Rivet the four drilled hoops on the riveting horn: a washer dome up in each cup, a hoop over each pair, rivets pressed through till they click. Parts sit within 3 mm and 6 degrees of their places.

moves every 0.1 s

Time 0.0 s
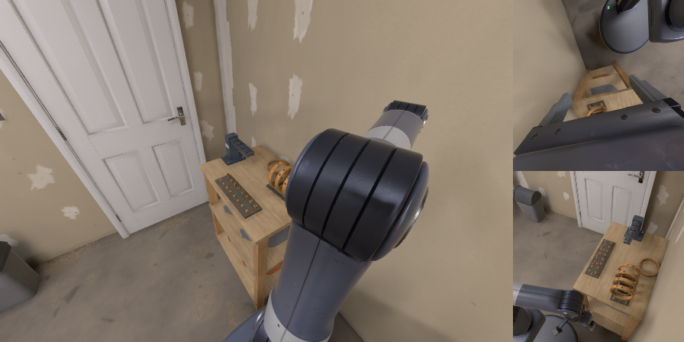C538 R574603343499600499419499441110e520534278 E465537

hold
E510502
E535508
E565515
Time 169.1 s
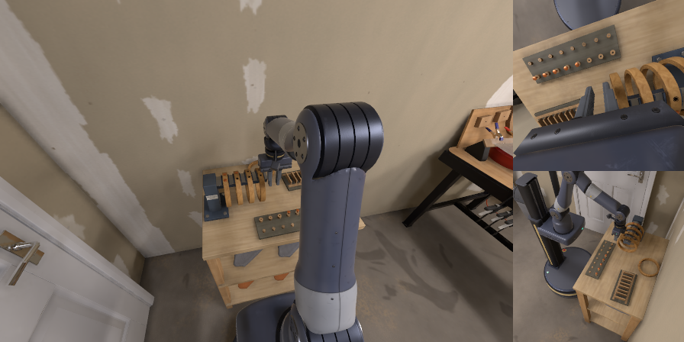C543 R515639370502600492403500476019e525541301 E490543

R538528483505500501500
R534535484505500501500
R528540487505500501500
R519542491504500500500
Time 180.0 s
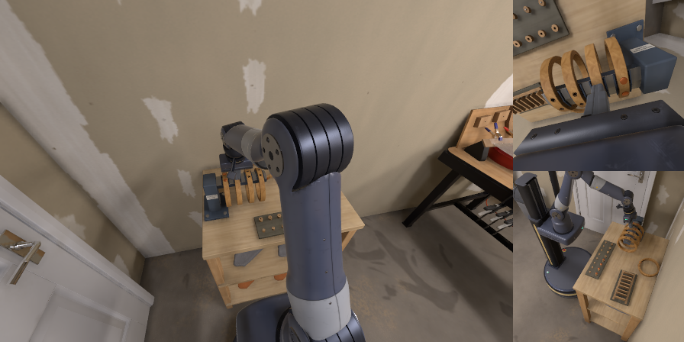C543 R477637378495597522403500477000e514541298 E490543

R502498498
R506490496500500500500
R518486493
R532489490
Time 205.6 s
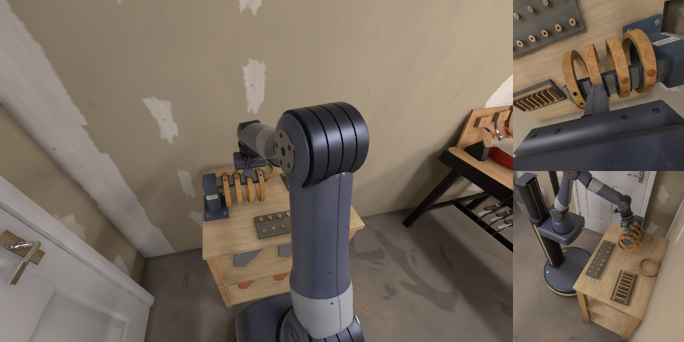C543 R489637381495598521403500477000e518540298 E490543

R500519504
hold
hold
R500513502499500500519
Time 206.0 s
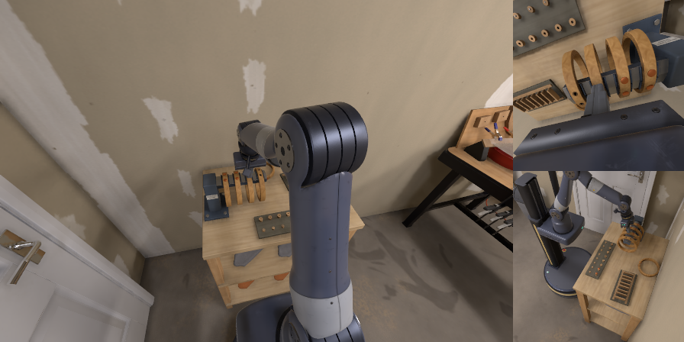C543 R489637381495598521403500477000e518540299 E490543

R501506501
R503498498
R508491496
R520488493500500499500
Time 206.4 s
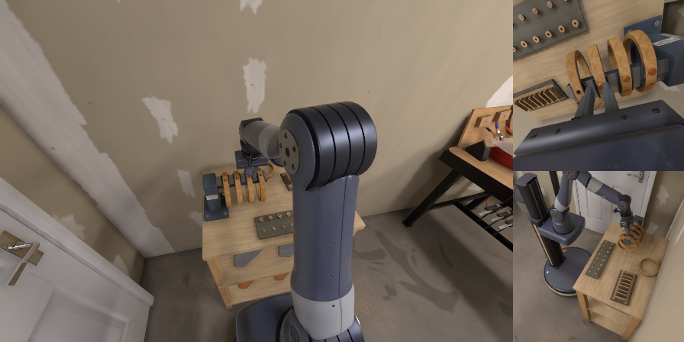C543 R491635379495598520403499477019e520539295 E490543

R535493491499500499500
R546501491497500499500
R551507492495499499500
R552512492495499499500
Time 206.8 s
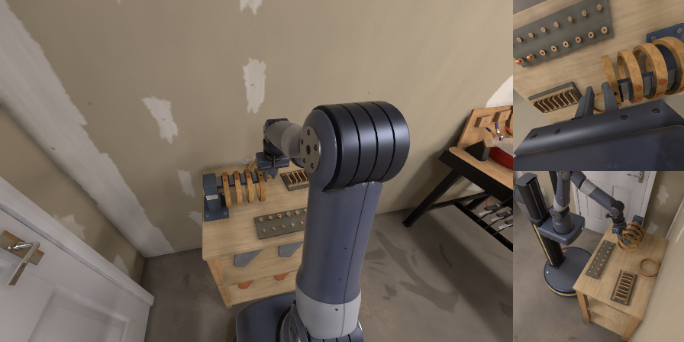C543 R512636376496599515403500476019e526537293 E490543

R552516492495500499500
R552518492495500499500
R551520492495500498500
R549521493496500498500
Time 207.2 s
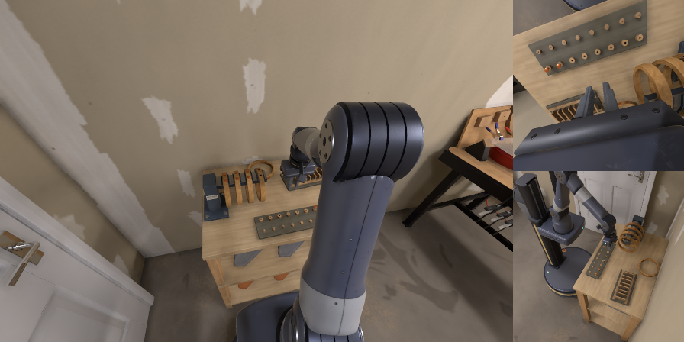C543 R534644373497600508403499476019e533538296 E490543

R548523494496500498500
R547527494495500498500
R544530494495500498500
R537533495497499499500
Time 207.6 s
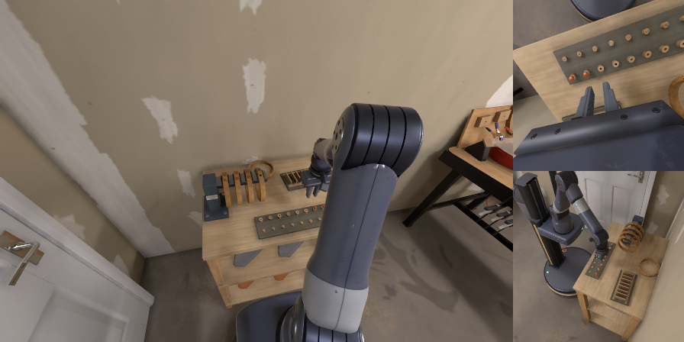C543 R554657371499600501403499476019e540543305 E490543

R528534496498499499500
R516527498
R506518499
R500509499
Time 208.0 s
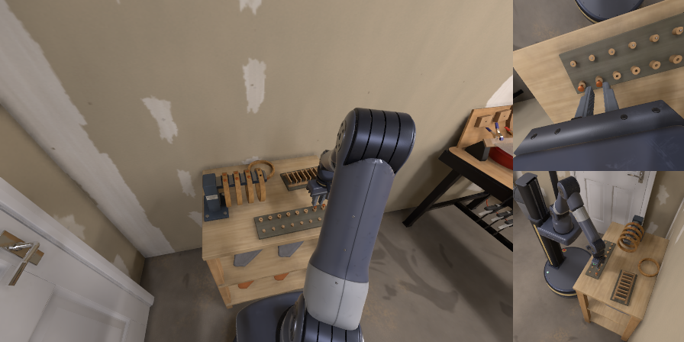C543 R560667370500600500403500475019e545548312 E490543

hold
hold
hold
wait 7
R499503499499500500500
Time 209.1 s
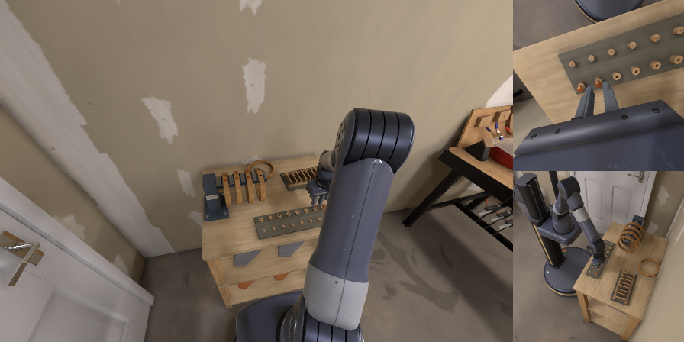C543 R560668370500600500403500475019e545548312 E490543

R499506500498501500500
R500509500497501499500
R500510500497500499500
R500509499
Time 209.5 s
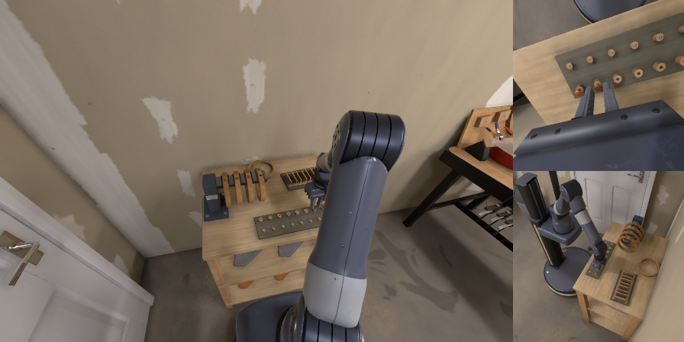C543 R559672370501600495403500476019e545551316 E490543

R500505499499500500500
R500502499
hold
hold
R501500500500500500481
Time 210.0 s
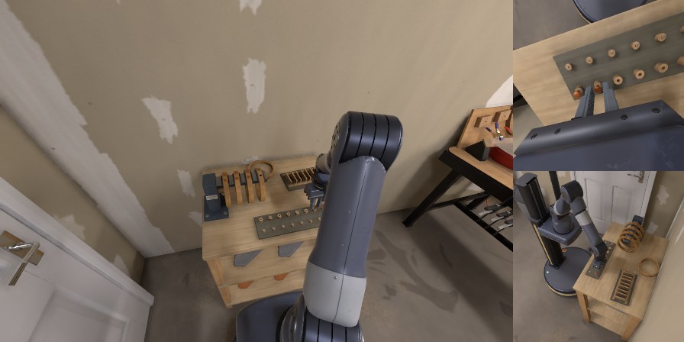C543 R559673370501600495403500476019e546552317 E490543

hold
R500499499
hold
hold
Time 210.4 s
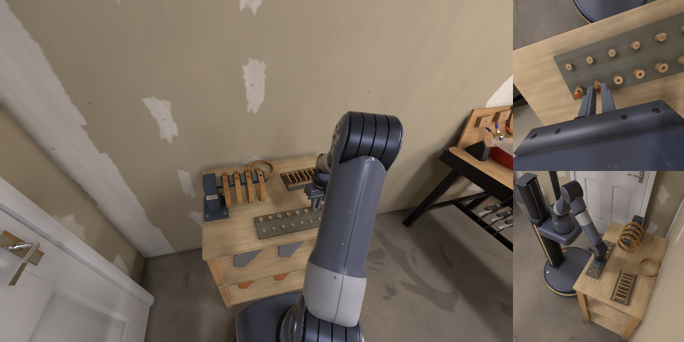C543 R559673370501600495403500476012e546552317 E490543

hold
R500494499
R500488499
R500484499
R499481499
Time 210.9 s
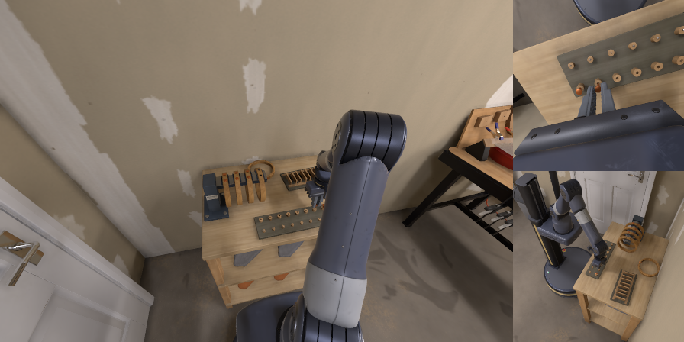C543 R559669370501600495403500476012e545550314 E490543

R493476501
R485471505499500500500
R475468509498500500500
R467467513497500499500
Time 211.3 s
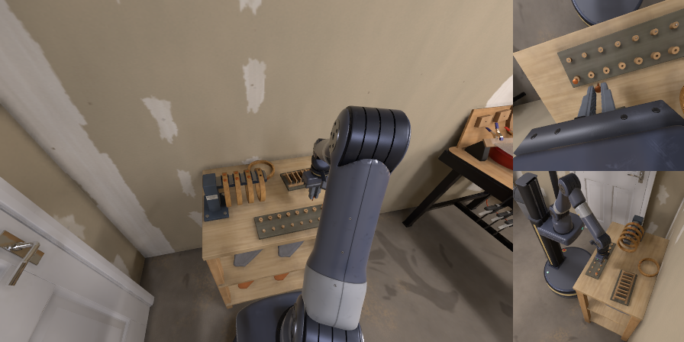C543 R555659372501600494403500476012e541546310 E490543

R463468514496500499500
R463470514496501500500
R462472515497501500500
R460473515497500500500
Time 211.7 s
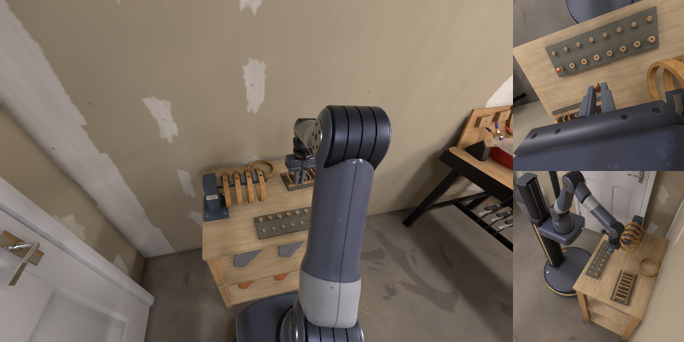C543 R536643379503599488403500477012e533546310 E490543

R460473515496500500500
R460474516496501500500
R459476516496501499500
R459478515497500499500
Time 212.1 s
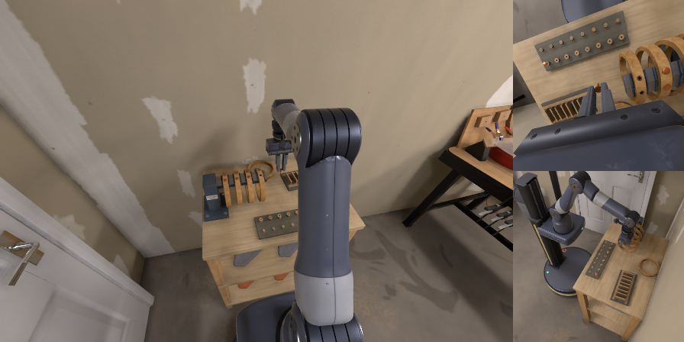C543 R518632386504598482403500477012e526549315 E490543

R459480515497500500500
R461484514
R468492510499500500500
R477500505
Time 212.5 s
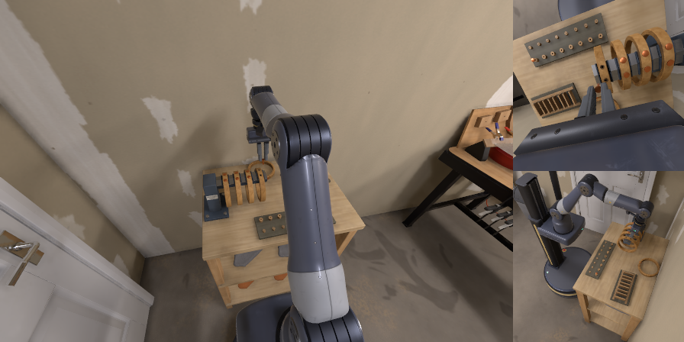C543 R501626391505598479403500477012e518556322 E490543

R488507501
R498509498
R501506498
hold
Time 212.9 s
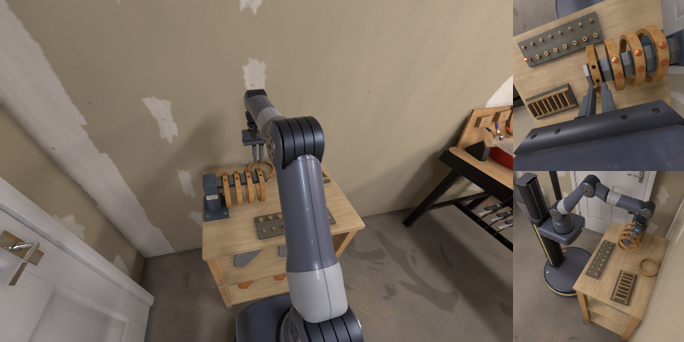C543 R498629392505598479403500477012e516557323 E490543

R501500499
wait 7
R501499499
hold
hold
R502503498
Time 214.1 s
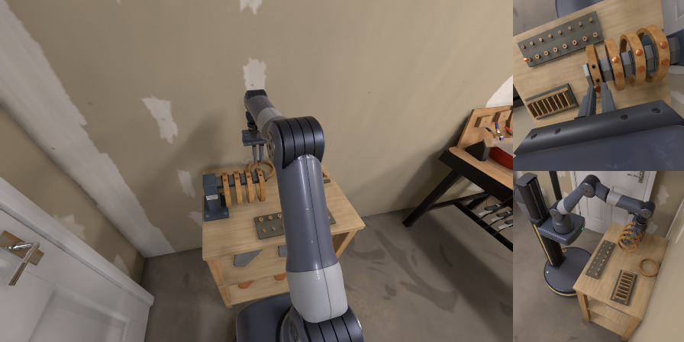C543 R498629392505598479403500477012e516557323 E490543

R502507497
R502510496500500501500
R502511496
R502511496
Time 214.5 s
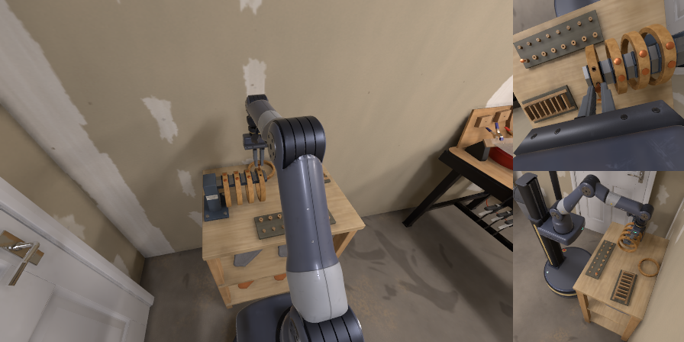C543 R499633391504598479403499477012e517557322 E490543

R502511496
R501509497
R501506498
R501503498
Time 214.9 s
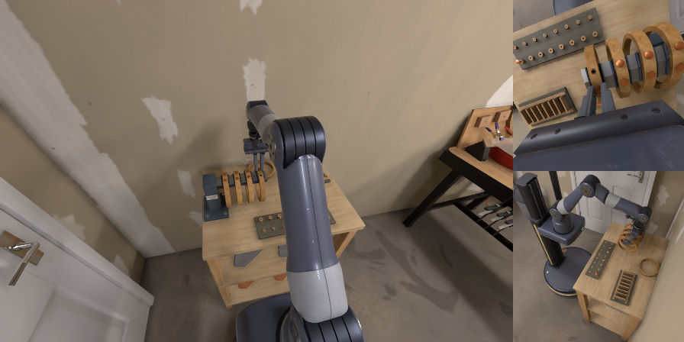C543 R499637390504598479403499477012e517557322 E490543

hold
R501499499
hold
R501499499500500500510
R501499499500500500505
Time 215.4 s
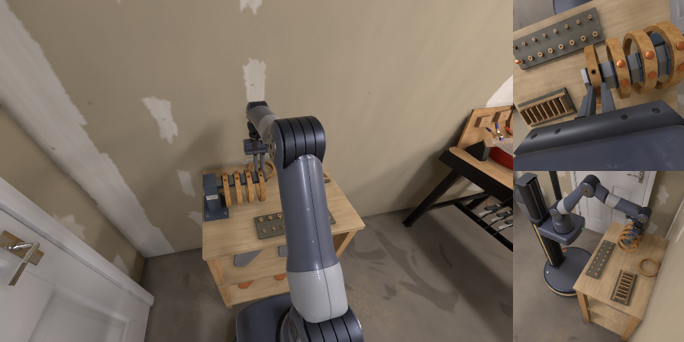C543 R499638390504598479403499477014e517557322 E490543

hold
hold
hold
R500496500
R500494500500500499500
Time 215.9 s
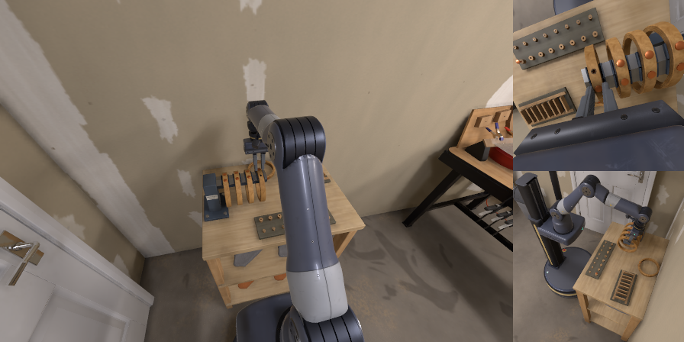C543 R499637390504598479403500477017e517557322 E490543

R500496500
R500498499
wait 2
R501499499500500500483
hold
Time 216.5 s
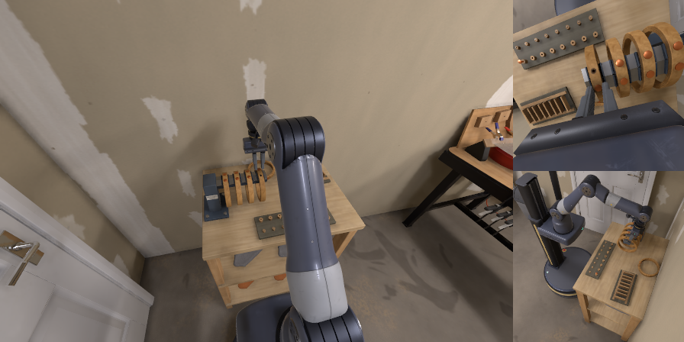C543 R499636390505598479403500477017e517557322 E490543

hold
hold
hold
hold
R500500499
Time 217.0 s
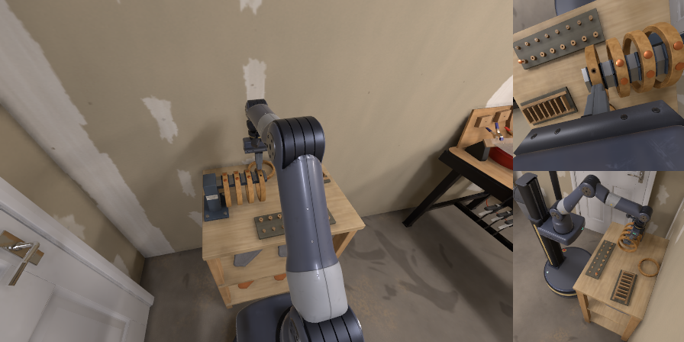C543 R499636390505598479403500477000e517557322 E490543

R501502499
R501503498
R501502498
hold
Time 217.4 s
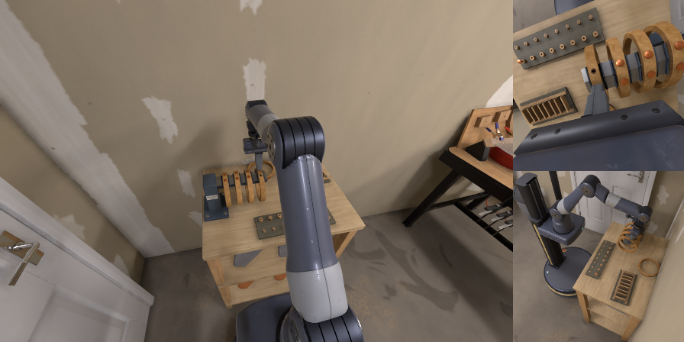C543 R499637390505598479403500477000e517557323 E490543

hold
R501504498
R501507497
R501510497
R501514496
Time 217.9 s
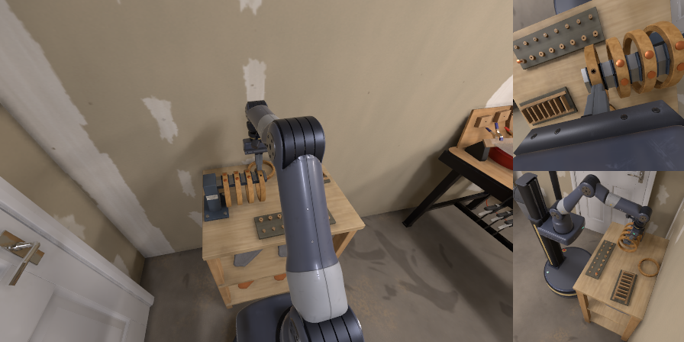C543 R499637390505598480403500477000e517557323 E490543

R501516495
R501518495
hold
R501519495498500500500
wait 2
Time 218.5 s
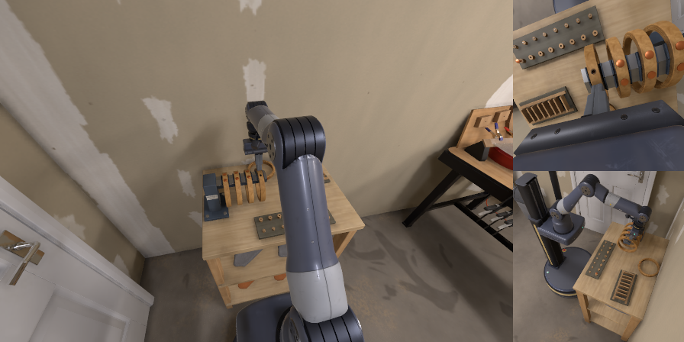C543 R499637390505598480403500477000e516557323 E490543

R501513496498500500519
R501506497
R502498499
R504489501
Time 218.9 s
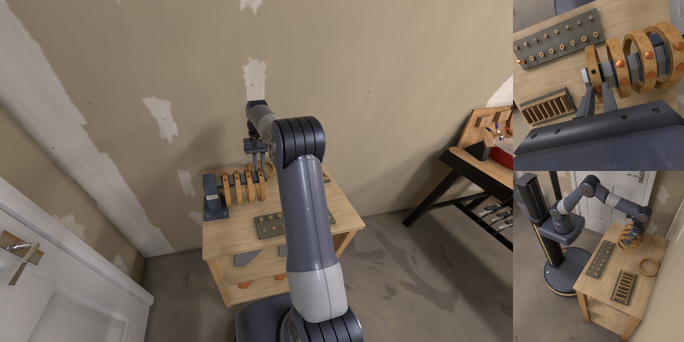C543 R499636390505598478403500477019e517557322 E490543

R513483500
R524486497502500500500
R536496492503500501500
R544504488504500501500
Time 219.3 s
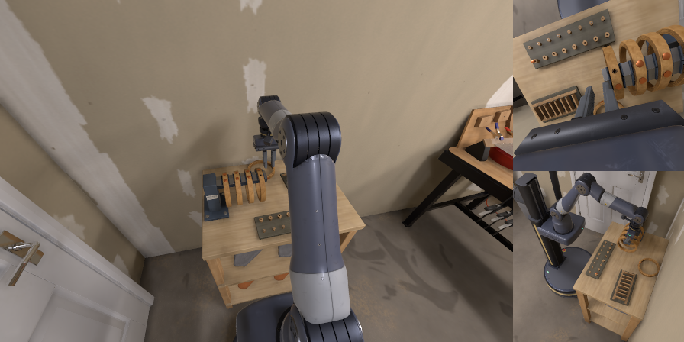C543 R511633388504598481403500477019e522553319 E490543

R547510487504500501500
R547514486504499501500
R546517486505499500500
R545518486505500500500
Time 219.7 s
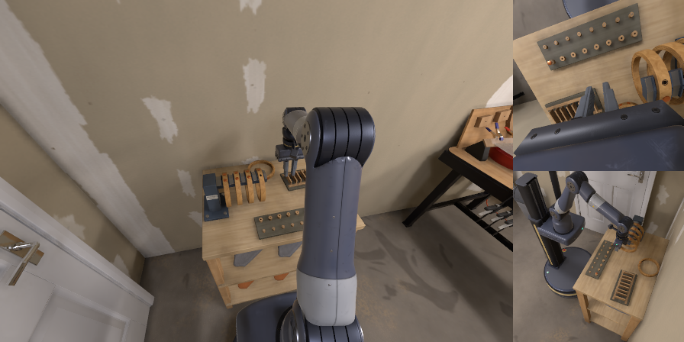C543 R532639383503599488403500476019e530547313 E490543

R545520486504500501500
R545522486504500501500
R544523486505500500500
R542523487505499500500
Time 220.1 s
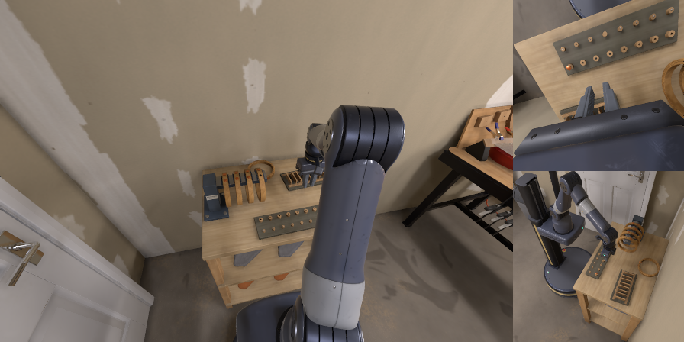C543 R551649378501600495403500476019e539545309 E490543

R541525487504499500500
R539527487504500500500
R534529489503500500500
R526528491
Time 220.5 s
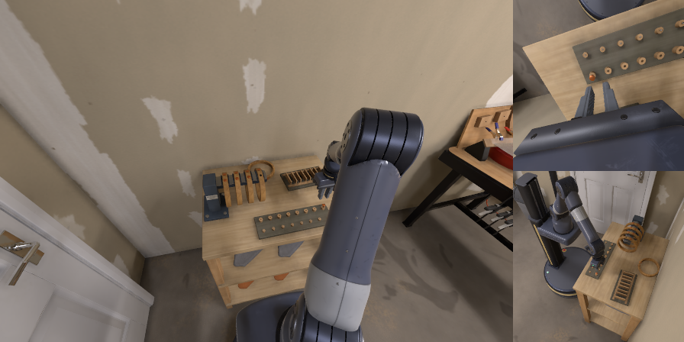C543 R567662373500600500403500475019e547547311 E490543

R515522495
R505516498
R500508499
hold
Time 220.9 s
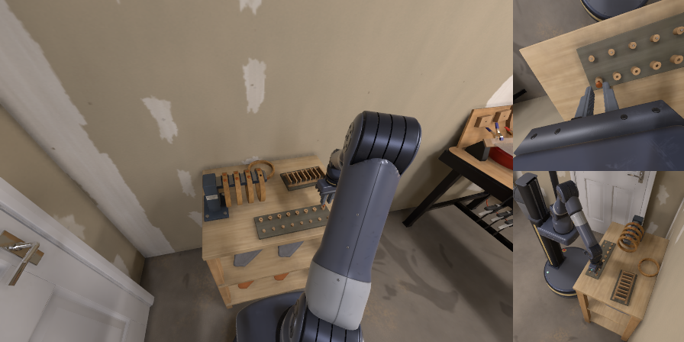C543 R570668372500600500403500475019e550550314 E490543

hold
hold
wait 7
R499503500499500500500
R499506500498500500500
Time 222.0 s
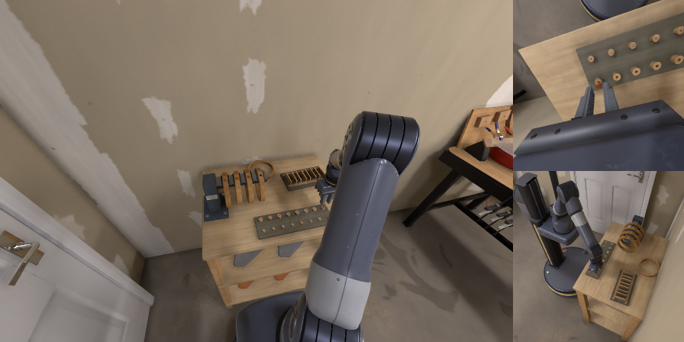C543 R569669373500600499403500476019e550551314 E490543

R500509500497500500500
R500510500497500499500
R500509501498500499500
R500505500
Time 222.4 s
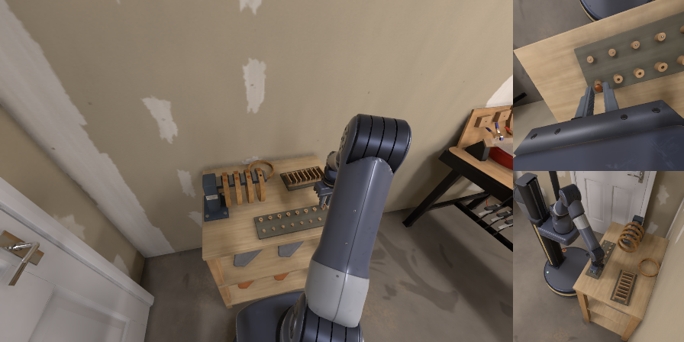C543 R569673373501600495403500476019e550554318 E490543

R500503499
hold
hold
hold
R500499499500500500481
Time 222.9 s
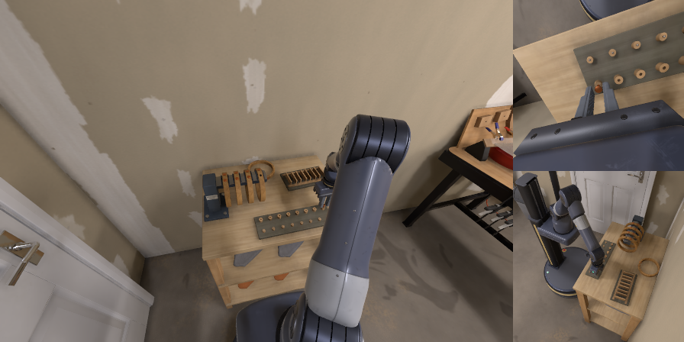C543 R569673373501600495403500476019e551554318 E490543

hold
hold
hold
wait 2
R500494499
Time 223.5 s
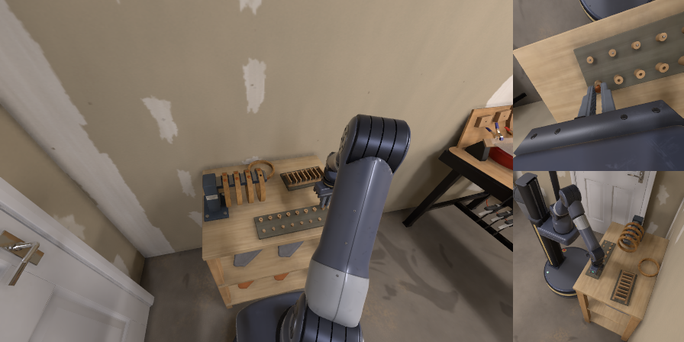C543 R569673373501600495403500476012e551554318 E490543

R500488499
R500483499
R498480499
R491475499
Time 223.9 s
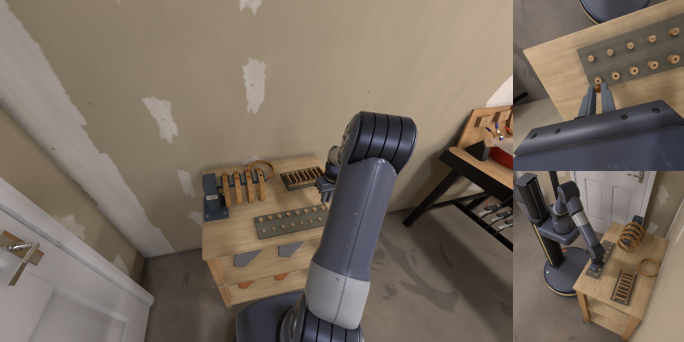C543 R568665373501600495403500476012e549551315 E490543

R483472500501500501500
R473469501503500501500
R464467502505500501500
R459467503506500502500
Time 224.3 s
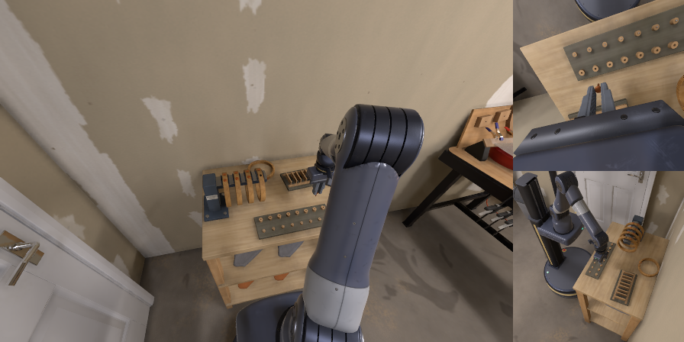C543 R555651374500600501403500476012e542544306 E490543

R458469503505501502500
R457471504505501502500
R457473504506500502500
R456474504506500502500
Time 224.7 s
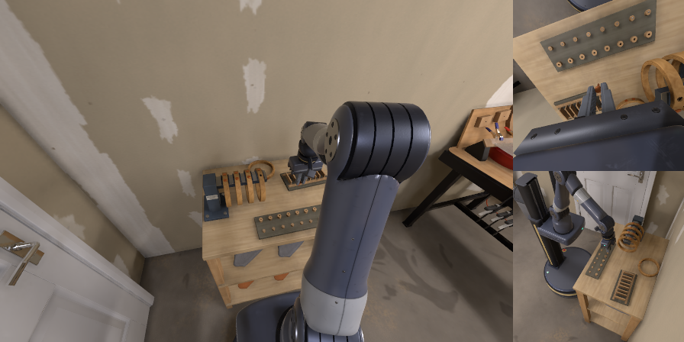C543 R536639375498600509403500476012e535539297 E490543

R455474504506500502500
R455476505506500501500
R455478505506500501500
R455480506505501502500
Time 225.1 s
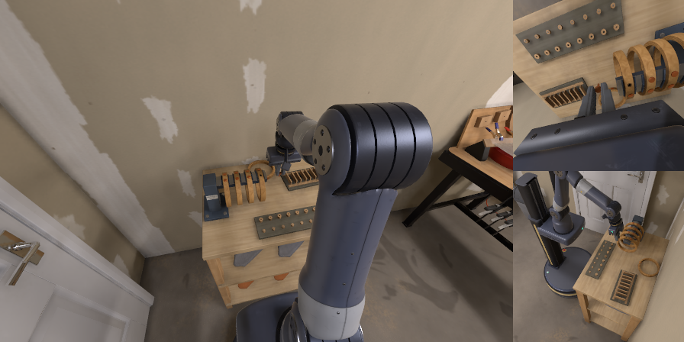C543 R516629377496598518403500477012e529536290 E490543

R456483507504501502500
R463492506
R473501505501499501500
R486507504
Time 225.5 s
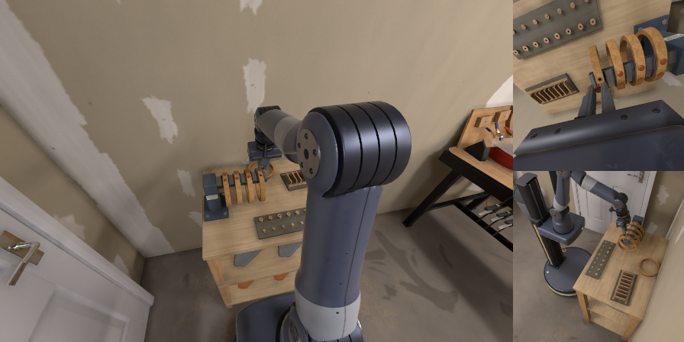C543 R501626379495598521403500477012e525536290 E490543

R496509503
R500506502
hold
R501500499
hold
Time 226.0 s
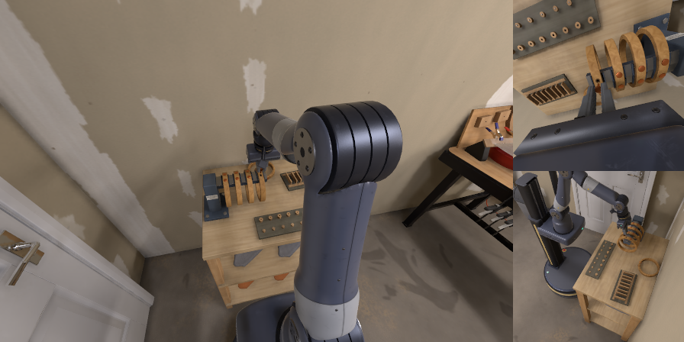C543 R501629380495598521403500477012e524537292 E490543

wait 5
R501503501
R501508502
R500511502500501500500
R500512502
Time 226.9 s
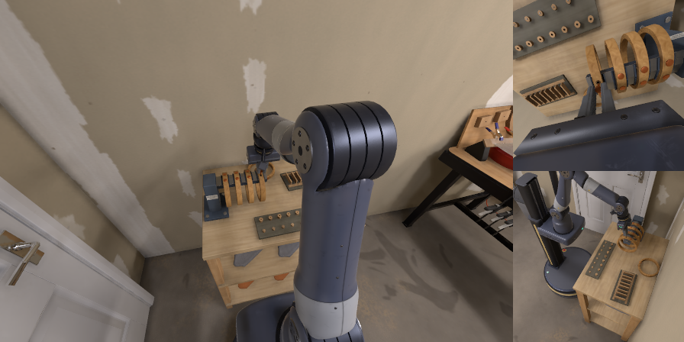C543 R501632381495598521403500477012e524538294 E490543

R500512502
R501511502
R501509501
R500507501
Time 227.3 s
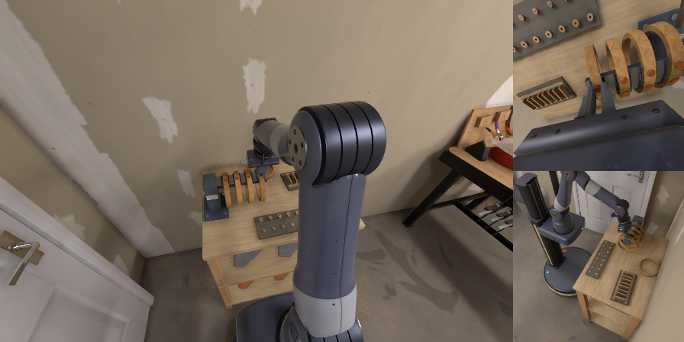C543 R501637382495598521403500478012e523539297 E490543

hold
hold
R501500500500500500510
R501500499500500500505
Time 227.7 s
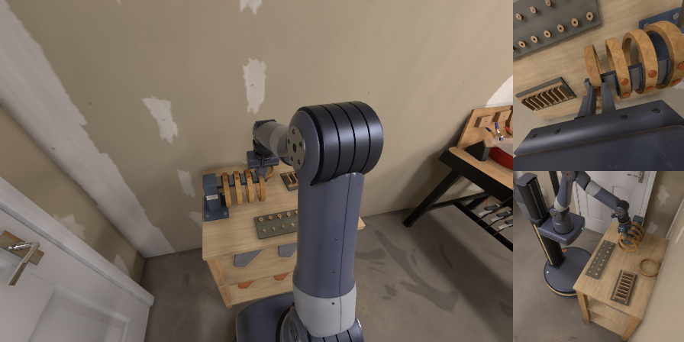C543 R501638382495598521403500478013e523539298 E490543

hold
hold
hold
R500497499
R500494498
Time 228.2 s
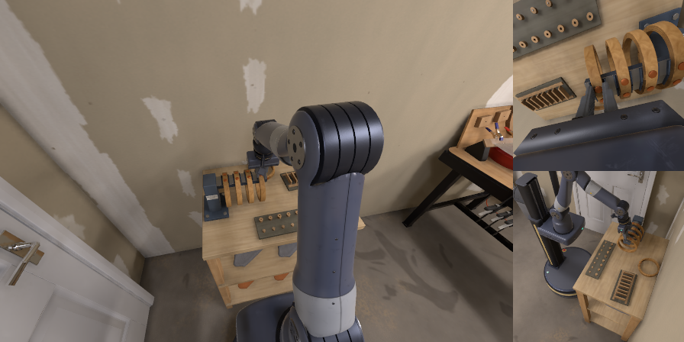C543 R501638382495598521403500478017e523539297 E490543

hold
hold
R501499500
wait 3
R501499499500500500483
hold
hold
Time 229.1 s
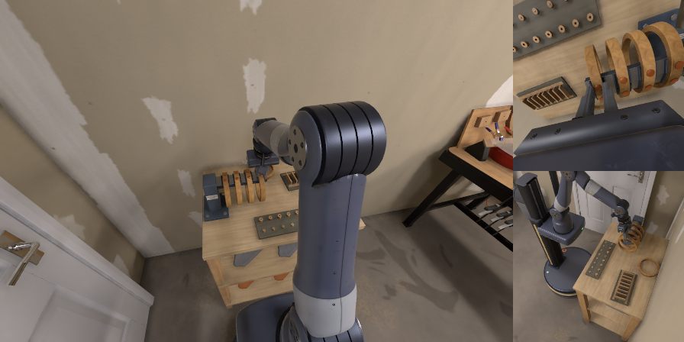C543 R501636382495598521403500478017e523539297 E490543

hold
hold
hold
hold
hold
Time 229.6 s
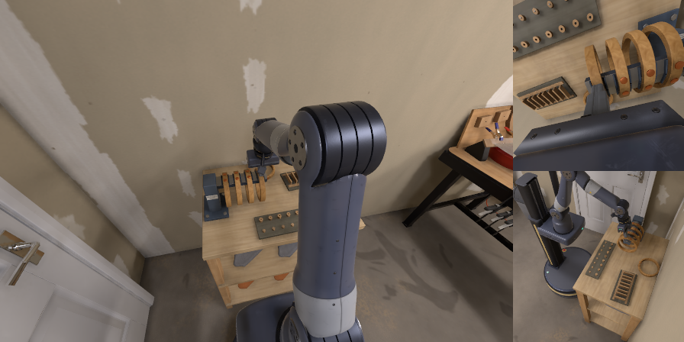C543 R501636382495598521403500478000e523539297 E490543

hold
R500500500
R500501500
R500503500
R501503500
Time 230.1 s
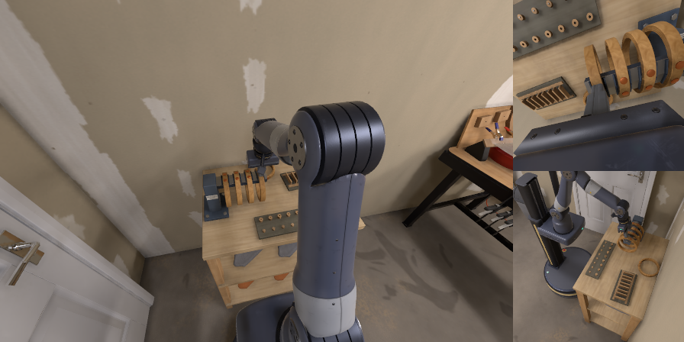C543 R501637382495598521403500478000e523539297 E490543

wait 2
R500505500
R500507501
R500510501
R500514502
